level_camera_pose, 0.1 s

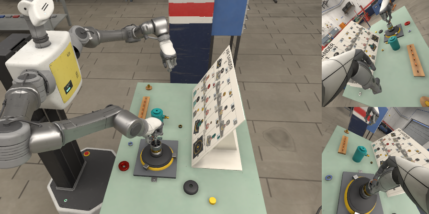R -68 783 692, 6 100 6, 62 -8 78, 0, tips 19 44 122, 20 58 123, 7 48 68, -11 47 60. L 2 737 1146, 0 100 0, -42 0 91, 14, tips 16 -29 122, 18 -72 124, 7 -47 80, -11 -43 72. Base. Camera 910, -3 66 75, 100 4 0
R483696423506600506562492578000t500500500i500500500m500500500r500500500 L501684536500600500458500591014t500500500i500500500m500500500r500500500 B500500500

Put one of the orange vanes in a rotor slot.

R483697423t501507497i501494497
